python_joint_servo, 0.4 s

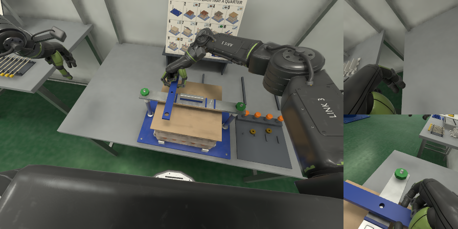R joints 87 7 -106 48 -35 69 127, 497 44 949, -42 3 -91, 5 100 1, 15, tips 17 26 107, 17 66 108, 6 45 62, -10 43 56, -22 41 51. L joints 111 86 -106 114 -115 70 -128, 456 437 1050, 0 0 -100, -94 -34 0, 51, tips 15 -14 124, 24 -80 125, 6 -80 125, -10 -40 66, -21 -39 60. Torso joints 456. Base. Camera 91 10 1409, 50 5 -86, 10 -99 0
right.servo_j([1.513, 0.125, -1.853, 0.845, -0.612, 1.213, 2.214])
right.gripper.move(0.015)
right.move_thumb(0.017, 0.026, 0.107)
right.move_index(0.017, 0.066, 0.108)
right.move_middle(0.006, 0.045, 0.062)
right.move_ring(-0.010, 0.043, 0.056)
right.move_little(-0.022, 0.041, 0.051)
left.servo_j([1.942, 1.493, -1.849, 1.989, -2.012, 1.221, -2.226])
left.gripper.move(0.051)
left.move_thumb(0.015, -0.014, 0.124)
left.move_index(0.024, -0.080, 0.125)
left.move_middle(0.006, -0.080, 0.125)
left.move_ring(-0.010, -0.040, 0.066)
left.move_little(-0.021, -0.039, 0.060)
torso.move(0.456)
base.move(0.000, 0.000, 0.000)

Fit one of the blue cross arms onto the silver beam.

right.servo_j([1.505, 0.121, -1.854, 0.835, -0.613, 1.213, 2.207])
right.gripper.move(0.000)
right.move_thumb(0.016, 0.037, 0.101)
right.move_index(0.019, 0.054, 0.102)
right.move_middle(0.006, 0.045, 0.063)
right.move_ring(-0.011, 0.042, 0.056)
right.move_little(-0.021, 0.041, 0.051)
left.move_little(-0.022, -0.039, 0.059)
